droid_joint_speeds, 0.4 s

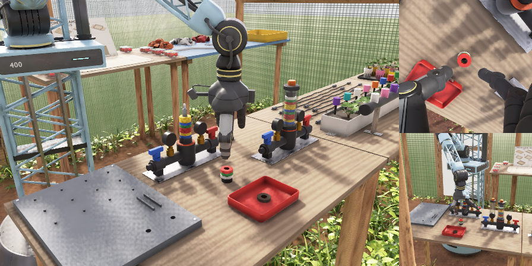R joints -10 61 36 80 -40 54 -87, 733 410 89, -1 -1 -100, -80 59 0, 44, tips 0 -35 175, 30 123 159, 0 33 178, -30 125 157. Torso joints 521. Camera 1447 -20 459, -83 41 -37, 45 89 -2

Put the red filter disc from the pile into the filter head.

[-0.06, 0.16, -0.10, -0.07, -0.03, -0.13, 0.14, 0.71, 0.000, 0.000, 0.000, 0.000, 0.000, 0.000, 0.000, 0.000, 0.000, 0.000, 0.000, 0.000, 0.000]
